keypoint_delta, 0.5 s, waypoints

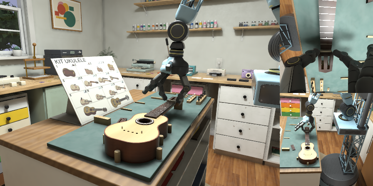R 143 207 847, -5 100 2, -87 -6 48, 41, tips 0 -33 176, 30 120 161, 0 31 178, -30 122 160. Base. Camera 307, 0 22 98, 100 -1 0

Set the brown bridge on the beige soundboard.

R468472484512501481494500522t500489500i500504496m500511500r500503497
